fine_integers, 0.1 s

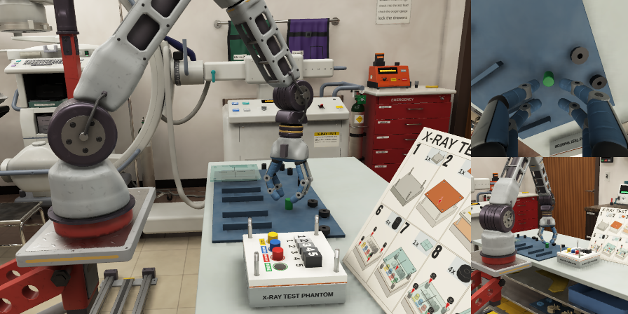R 720 132 54, -6 -10 -99, 86 -51 0, 30, tips 18 -23 147, 18 23 147, -18 22 146, -18 -22 146. Base. Camera 540 -774 405, 5 96 -26, 100 -6 -3
72044,13174,5389,26744,15241,-1658,3003,1799,-2297,14656,1842,2305,14666,-1842,2194,14635,-1842,-2183,14637,0,0,0

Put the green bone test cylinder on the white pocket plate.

72007,13145,4357,26713,15220,-1585,2999,1799,-2280,14653,1842,2295,14671,-1842,2227,14644,-1842,-2138,14603,0,-21,1
